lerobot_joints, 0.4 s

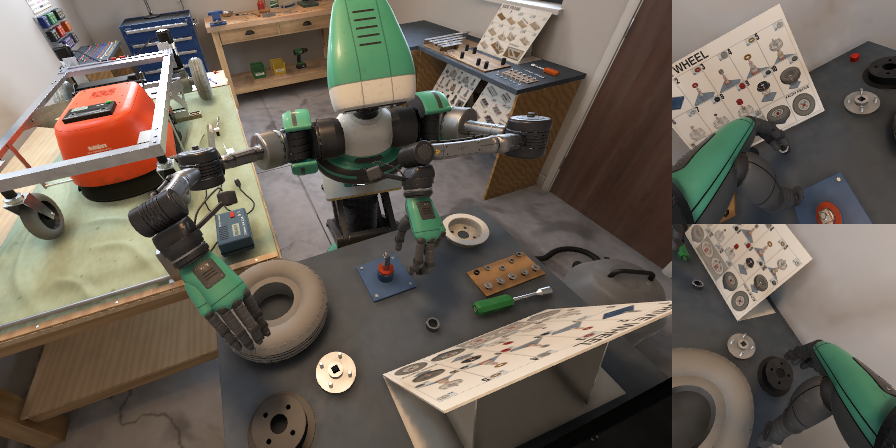R joints 125 59 -90 67 110 -77 -27, 629 -360 198, 0 0 -100, 79 61 0, 96, tips 15 -12 123, 21 106 124, 4 106 125, -13 107 122, -28 104 102. L joints 118 30 -85 110 68 -86 95, 531 -15 146, 4 -23 -97, -98 -17 0, 58, tips 15 -11 124, 24 -83 126, 6 -86 125, -10 -40 66, -21 -39 60. Torso joints 152. Base. Camera 959 -212 690, -72 8 -69, 17 98 -7
{"right_j1.pos": 124.5, "right_j2.pos": 58.7, "right_j3.pos": -89.9, "right_j4.pos": 67.2, "right_j5.pos": 110.3, "right_j6.pos": -77.0, "right_j7.pos": -27.2, "right_grip.pos": 100, "right_thumb_x.pos": 14.9, "right_thumb_y.pos": -12.0, "right_thumb_z.pos": 123.1, "right_index_x.pos": 21.1, "right_index_y.pos": 105.7, "right_index_z.pos": 124.2, "right_middle_x.pos": 3.9, "right_middle_y.pos": 106.3, "right_middle_z.pos": 125.3, "right_ring_x.pos": -12.5, "right_ring_y.pos": 106.7, "right_ring_z.pos": 121.6, "right_little_x.pos": -28.1, "right_little_y.pos": 104.4, "right_little_z.pos": 102.2, "left_j1.pos": 117.9, "left_j2.pos": 30.2, "left_j3.pos": -84.6, "left_j4.pos": 109.8, "left_j5.pos": 68.1, "left_j6.pos": -85.6, "left_j7.pos": 94.8, "left_grip.pos": 61, "left_thumb_x.pos": 15.3, "left_thumb_y.pos": -11.4, "left_thumb_z.pos": 124.5, "left_index_x.pos": 23.7, "left_index_y.pos": -83.3, "left_index_z.pos": 125.6, "left_middle_x.pos": 6.2, "left_middle_y.pos": -85.9, "left_middle_z.pos": 125.3, "left_ring_x.pos": -10.0, "left_ring_y.pos": -39.7, "left_ring_z.pos": 65.8, "left_little_x.pos": -21.2, "left_little_y.pos": -39.0, "left_little_z.pos": 59.5, "t1.pos": 151.7, "forward.pos": 0.0, "left.pos": 0.0, "turn_left.pos": 0.0}

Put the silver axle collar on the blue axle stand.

{"right_j1.pos": 124.6, "right_j2.pos": 58.8, "right_j3.pos": -89.8, "right_j4.pos": 67.2, "right_j5.pos": 110.3, "right_j6.pos": -77.1, "right_j7.pos": -27.2, "right_grip.pos": 100, "right_thumb_x.pos": 14.9, "right_thumb_y.pos": -12.0, "right_thumb_z.pos": 123.1, "right_index_x.pos": 21.1, "right_index_y.pos": 105.6, "right_index_z.pos": 124.3, "right_middle_x.pos": 3.9, "right_middle_y.pos": 106.3, "right_middle_z.pos": 125.3, "right_ring_x.pos": -12.6, "right_ring_y.pos": 106.7, "right_ring_z.pos": 121.6, "right_little_x.pos": -28.1, "right_little_y.pos": 104.3, "right_little_z.pos": 102.2, "left_j1.pos": 115.8, "left_j2.pos": 25.2, "left_j3.pos": -91.8, "left_j4.pos": 93.6, "left_j5.pos": 64.6, "left_j6.pos": -81.6, "left_j7.pos": 81.3, "left_grip.pos": 44, "left_thumb_x.pos": 15.3, "left_thumb_y.pos": -18.3, "left_thumb_z.pos": 124.4, "left_index_x.pos": 23.7, "left_index_y.pos": -74.9, "left_index_z.pos": 125.6, "left_middle_x.pos": 6.2, "left_middle_y.pos": -75.7, "left_middle_z.pos": 125.4, "left_ring_x.pos": -10.1, "left_ring_y.pos": -40.1, "left_ring_z.pos": 64.9, "left_little_x.pos": -21.8, "left_little_y.pos": -39.2, "left_little_z.pos": 59.0, "t1.pos": 151.0, "forward.pos": -0.1, "left.pos": 0.0, "turn_left.pos": 0.0}
